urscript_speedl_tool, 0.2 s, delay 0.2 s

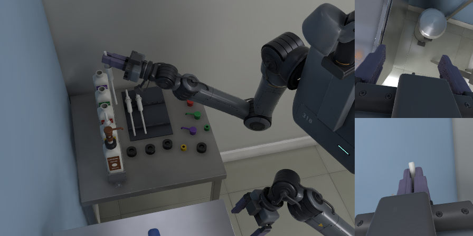R -232 1056 1100, -95 -24 19, 18 4 98, 7. L 202 1268 603, -47 87 -16, -31 0 95, 94. Base. Camera 2243, 0 78 62, 100 0 0

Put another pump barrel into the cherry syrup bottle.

speedl(in_tool([-0.023, -0.013, 0.033, 0.03, 0.03, -0.03]), a=5) # right
rq_move(254) # right
speedl(in_tool([0.000, 0.000, 0.000, 0.00, 0.00, 0.00]), a=5) # left
rq_move(0) # left
set_base([0.000, 0.000, 0.00])
